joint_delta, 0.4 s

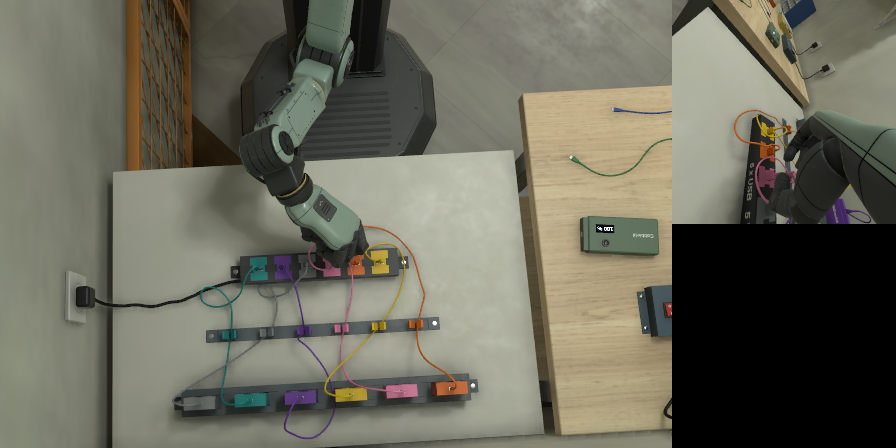R joints 23 10 125 41 -102 -70, 557 -52 928, 39 -10 -92, 47 88 10, 10, tips 22 36 129, 24 77 130, 8 53 89, -14 48 80. Torso joints 602. Base. Camera 780 -59 2269, -20 1 -98, 6 100 0

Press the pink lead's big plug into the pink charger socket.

R487507444488547473501t500500500i500499500m500500499r500500500 B500500500
